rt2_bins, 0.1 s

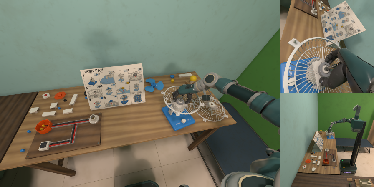R 512 -356 153, 0 -1 -100, 56 83 -1, 50, tips 15 14 124, 24 80 125, 7 79 125, -10 40 66, -21 39 60. Base. Camera 129 -21 727, 65 -12 -75, -19 -98 0

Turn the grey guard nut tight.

0 128 128 128 128 128 168 122 128 128 128 128 128 128 128 128 128 128 128 128 128 128 128 128 128 128
